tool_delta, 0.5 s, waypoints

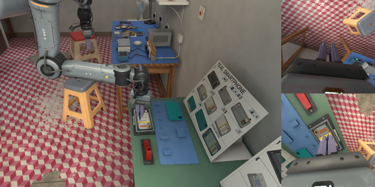R 15 636 736, 1 100 0, -98 1 20, 7. L -324 530 1259, 0 100 -1, -31 1 95, 15. Base. Camera 721, 2 58 82, 100 -3 0

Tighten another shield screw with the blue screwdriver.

R499505507499501617493 L501501500 B500500500
